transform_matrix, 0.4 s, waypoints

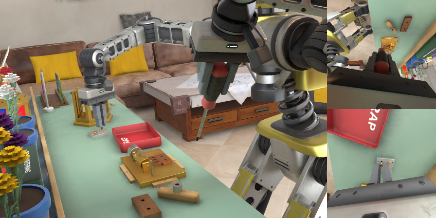R 427 -343 42, 0 0 -100, 89 46 0, 8. L 328 225 241, -1 -53 -85, 97 -21 13, 29. Base. Camera 648 797 388, -35 -90 -27, -92 38 -9
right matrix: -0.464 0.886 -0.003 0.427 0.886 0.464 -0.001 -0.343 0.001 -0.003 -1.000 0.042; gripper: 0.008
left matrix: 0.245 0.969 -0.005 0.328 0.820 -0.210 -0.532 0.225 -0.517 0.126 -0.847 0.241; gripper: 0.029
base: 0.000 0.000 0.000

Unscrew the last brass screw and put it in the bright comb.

right matrix: -0.467 0.884 -0.003 0.427 0.884 0.467 -0.001 -0.343 0.001 -0.003 -1.000 0.034; gripper: 0.007
left matrix: 0.245 0.969 -0.005 0.328 0.820 -0.210 -0.533 0.225 -0.518 0.126 -0.846 0.241; gripper: 0.019
